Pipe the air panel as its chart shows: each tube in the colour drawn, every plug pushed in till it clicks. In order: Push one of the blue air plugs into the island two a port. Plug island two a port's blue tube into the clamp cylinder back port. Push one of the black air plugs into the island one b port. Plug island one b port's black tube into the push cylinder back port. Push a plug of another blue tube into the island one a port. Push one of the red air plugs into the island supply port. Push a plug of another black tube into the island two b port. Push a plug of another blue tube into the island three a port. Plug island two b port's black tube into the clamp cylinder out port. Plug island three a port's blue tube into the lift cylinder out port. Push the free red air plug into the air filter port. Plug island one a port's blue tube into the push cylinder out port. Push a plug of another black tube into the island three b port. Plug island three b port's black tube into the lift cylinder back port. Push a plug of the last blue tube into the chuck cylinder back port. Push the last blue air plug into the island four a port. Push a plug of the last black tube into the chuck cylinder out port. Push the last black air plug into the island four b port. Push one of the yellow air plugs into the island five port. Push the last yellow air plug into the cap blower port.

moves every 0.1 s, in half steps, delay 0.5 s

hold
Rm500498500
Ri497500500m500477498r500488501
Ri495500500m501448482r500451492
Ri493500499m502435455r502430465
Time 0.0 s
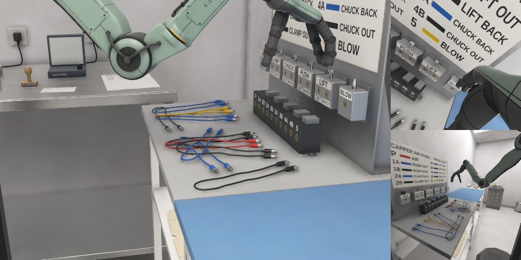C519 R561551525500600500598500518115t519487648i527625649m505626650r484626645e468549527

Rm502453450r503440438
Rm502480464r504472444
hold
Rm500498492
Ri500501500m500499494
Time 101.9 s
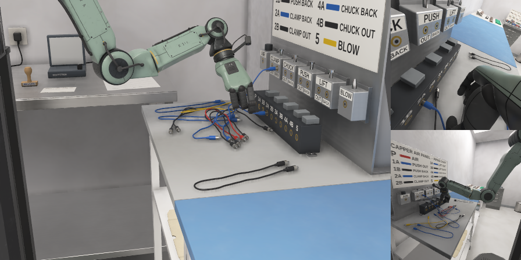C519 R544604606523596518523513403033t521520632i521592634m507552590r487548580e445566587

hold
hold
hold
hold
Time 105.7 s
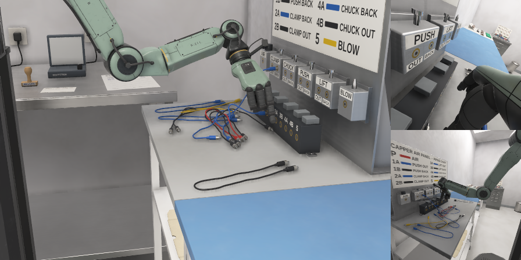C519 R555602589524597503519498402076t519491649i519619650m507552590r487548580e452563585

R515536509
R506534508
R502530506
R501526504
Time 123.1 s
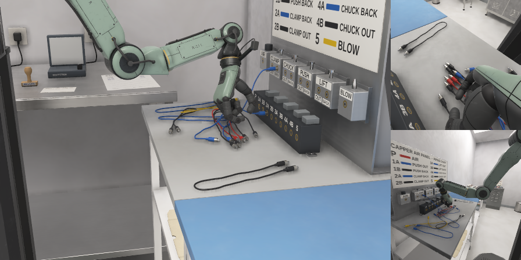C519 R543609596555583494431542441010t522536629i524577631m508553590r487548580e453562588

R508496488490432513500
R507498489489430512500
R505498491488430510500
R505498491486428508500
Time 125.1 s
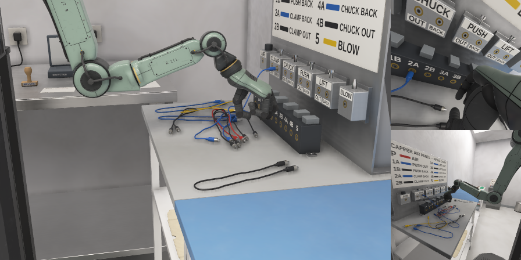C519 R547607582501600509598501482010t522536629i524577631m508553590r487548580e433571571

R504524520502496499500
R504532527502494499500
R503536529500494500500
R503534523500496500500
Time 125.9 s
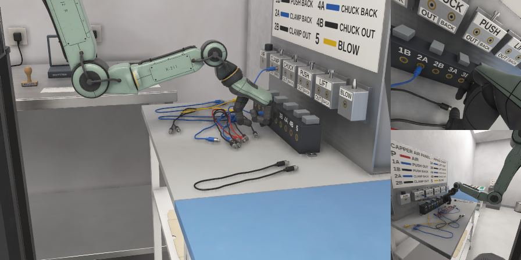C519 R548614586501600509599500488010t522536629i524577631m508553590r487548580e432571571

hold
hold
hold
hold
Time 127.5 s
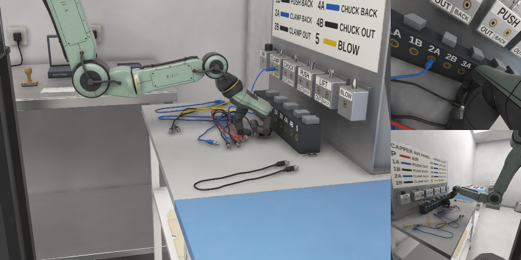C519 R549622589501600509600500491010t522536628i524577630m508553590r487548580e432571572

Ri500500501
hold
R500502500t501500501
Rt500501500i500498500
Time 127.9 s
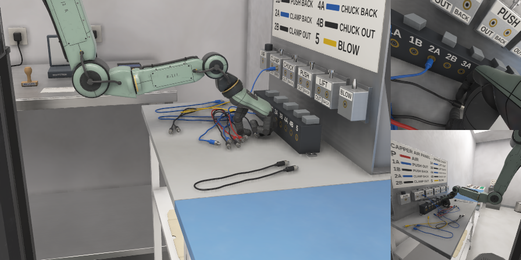C519 R549622589501600509600500491010t522536628i523577630m508553590r487548580e432571572

Rt500505500i500495500
R500504500
Ri501495500
R500504500i500495500
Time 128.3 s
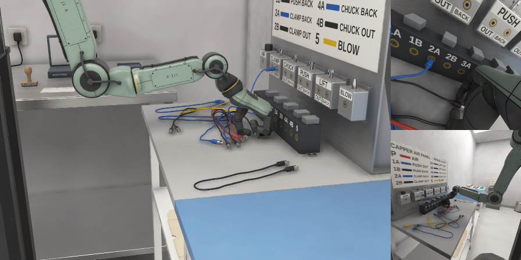C519 R549622589501600509600500491010t522535628i523577630m508553590r487548580e432571572

hold
R498504501t500501500i500496500
Rt500500499i500498500m500500499r500500499
Rt501503498i501496498m500500497r500500497
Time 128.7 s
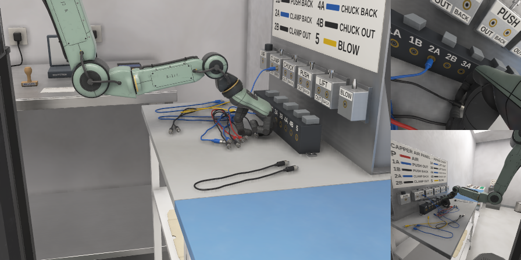C519 R549622589501600509600500491005t522539629i524573630m508553590r487548580e432571572

Rt501506497i501493497m500499496r500500496
Rm500500496r500500496
R500504500m500500496r500500496
Rt501506498m500500496r500500497
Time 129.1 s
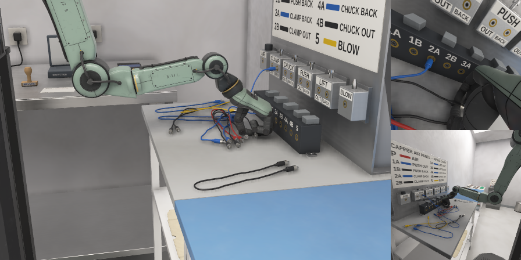C519 R549622589501600509600500491001t522540628i524569630m508553590r487548580e432571572

Rm500500496r500500497
Rm500500496r500501497
hold
R498496501500502500500t501511496i502490496m500500497r500501497
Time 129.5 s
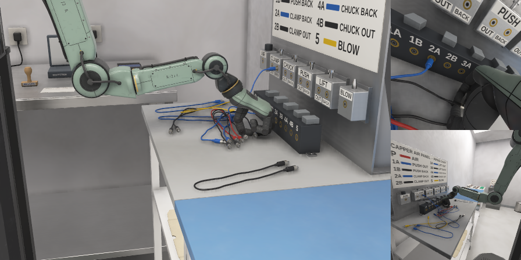C519 R549622589501600509600500491000t522541628i525567630m508552586r487548576e432571572

R497484503500504500500t502519491i503484491m500501498r500501498
R490476510500514500500t503523488i504480487m500501498r500501498
R476476522500532500500t503523488i504480487m500501498r500502498
R465482533498544501500
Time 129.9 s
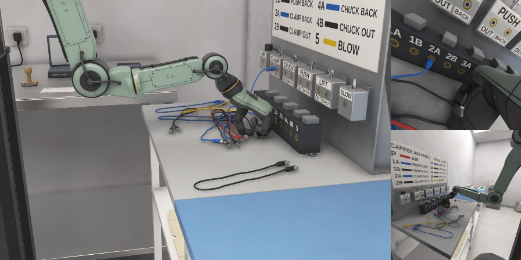C519 R549622589501600509600500491000t522541628i525567630m508553581r487548572e432571572

R463488537498550501500i504479486
R463494537500552500500m500500499
R460498537500554500500
R459502538500556503500
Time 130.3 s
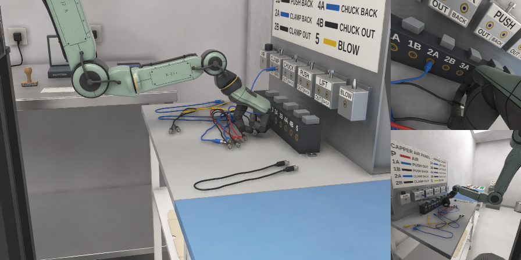C519 R548619590502600509599500485000t522543628i526567630m508554578r487550569e431571572

R468510531500544503500
R482518519498526501500
R492522509500512500500
R495524504501504502500
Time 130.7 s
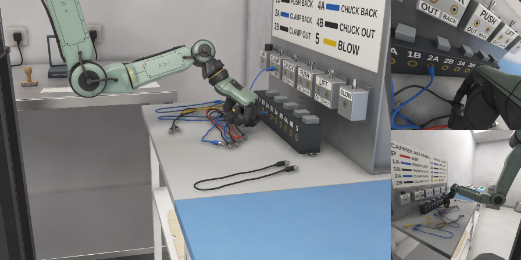C519 R540616597505600508587500451000t522543628i525567631m508554576r487551568e428572575

R500516500
R500508500
hold
hold
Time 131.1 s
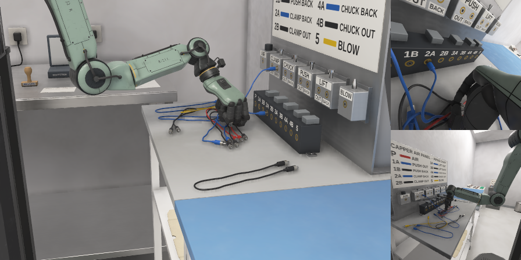C519 R533618604507600506567499426000t522543628i525567631m508554576r487551568e430571579

hold
R500500500
hold
hold
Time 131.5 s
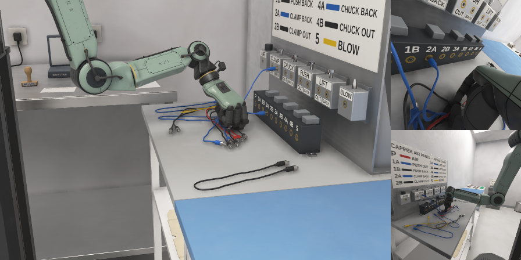C519 R533621604507600506566500424000t522543628i525567630m508554576r487551568e430571580

hold
hold
R500500500
hold
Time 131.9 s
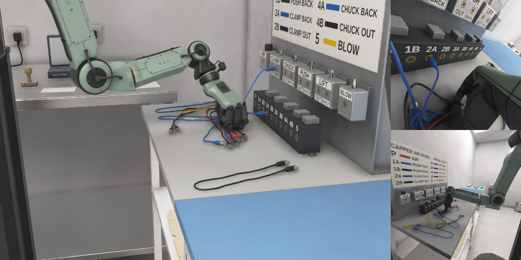C519 R533621604507600506566500425000t521543628i525567630m508554576r487551568e430571580

hold
hold
hold
Rt503517491i503484490m500499502r500499502
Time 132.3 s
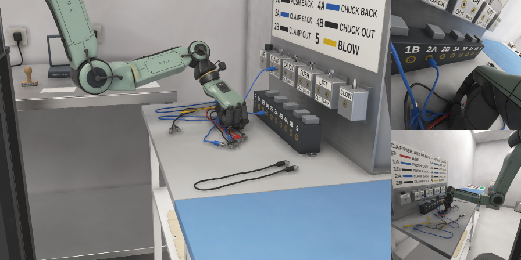C519 R533621604507600506566500425000t521543628i525567630m508554576r487551568e430571580

Rt502505497i501497496m500498508r500499506
Rt501495501i499507500m500500510r500496509
Rt501494501i498509500m500501509r500497508
Rt500493501i498508501m500500507r500499506
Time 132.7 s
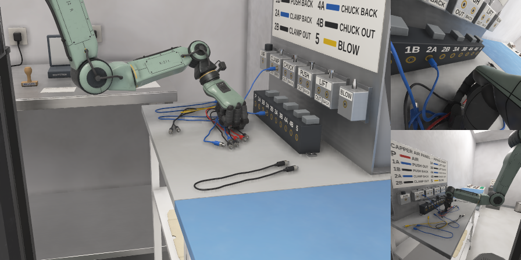C519 R533621604506600506566500425000t521543628i525567630m508554576r487551568e430571580

Rt500494501
Rt500495501i500501500
Ri500499500r500500501
hold
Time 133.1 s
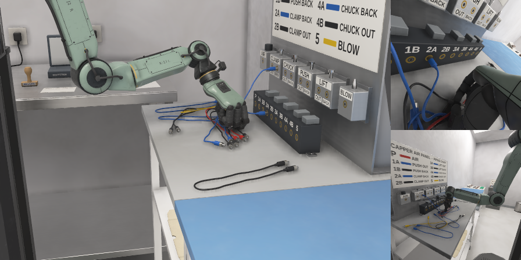C519 R533621604506600506566500425000t522543628i525569630m508552583r487549573e430571580

hold
Rt500499501
hold
Rt500500501
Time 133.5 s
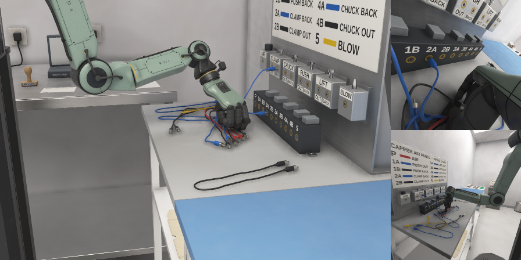C519 R533621604507600506566500425009t522536628i523577631m508552590r487548579e430571580

Rt500500501
hold
Rt500500501
Rt500501501
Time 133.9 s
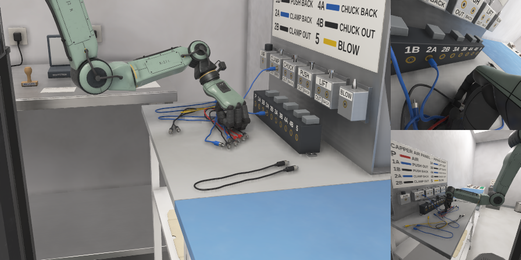C519 R533621604506600506566500425010t522535628i524576631m508552590r487548580e430571580

Rt500501500
R500500500t500499500i500501500
R500488500
R499472498
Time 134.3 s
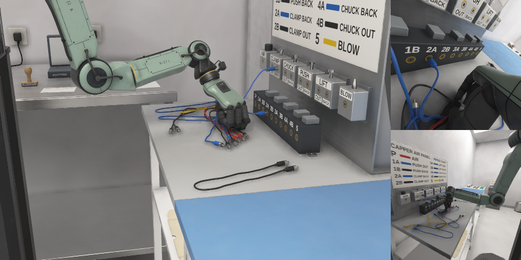C519 R533621604506600506566500425009t522536629i524576631m508552590r487548580e430571580

R501456502500492500500t500499500
R505448503500482500500
R512452506502462499500
R518462509503442500500
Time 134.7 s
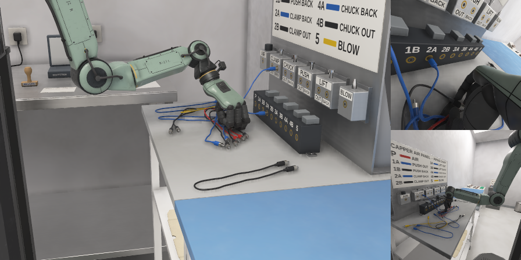C519 R533621604506600506566500425008t522537629i524576631m508552590r487548580e430571580

R513476507503434500500
R511488504504436499500
R508496504504436499500
R507498502504438499500
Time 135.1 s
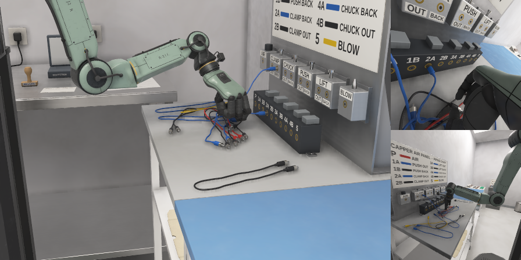C519 R533612605506600507570500429010t522535629i524577631m508552590r487548580e430571580

R506500501506440501500
R507500502504438502500
R507500502504436502500
R505500503504436502500
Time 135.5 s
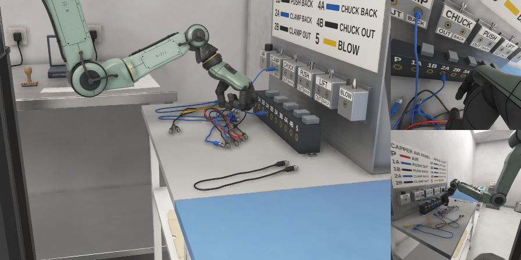C519 R536606606502599510595502468010t522535629i524577631m508552590r487548580e427572576

R505500503503434503500
R507500502504432505500
R507500502502428506500
R508500504501422504500
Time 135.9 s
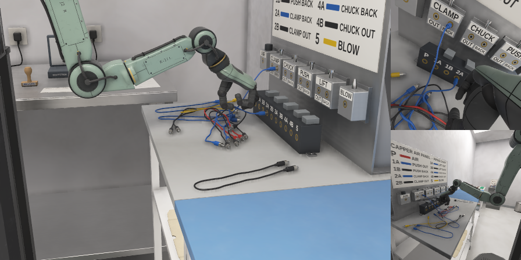C519 R537606607495599512599503516010t522535629i524577631m508552590r487548580e429571573

R507500505502420506500
R505500506501418507500
R505500506498418507500
R505500506497422505500
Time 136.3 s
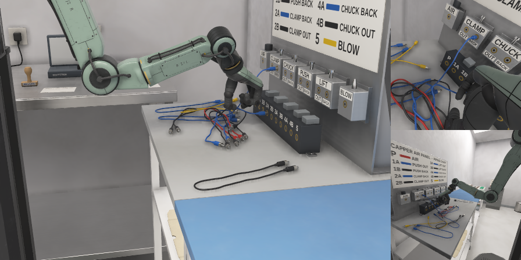C519 R538606608487599510578504562010t522535629i524577631m508552590r487548580e441568572

R505500506498426504500
R506500508498432504500
R509500508497442503500
R509504508497450503500
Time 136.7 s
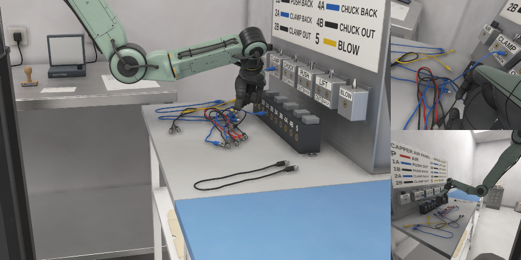C519 R539606608480598501529505596010t522535629i524577631m508552590r487548580e461560572

R506512508497460503500
R504518505498472501500
R501512502500486500500
hold
